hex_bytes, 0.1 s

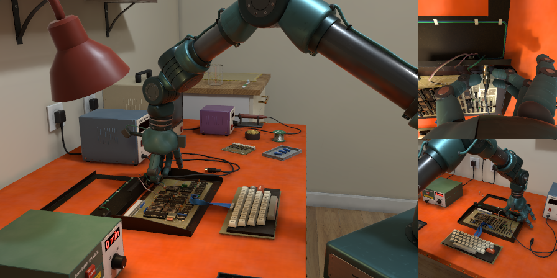R -138 409 1060, -7 99 8, 20 -6 98, 19, tips 0 -20 129, 35 91 138, 12 16 131, -12 18 130, -35 94 137. Camera 429, 0 27 96, 100 0 0

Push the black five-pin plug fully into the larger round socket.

800800800800800800DAC80080080080081C7E88008008008008008008008287DF
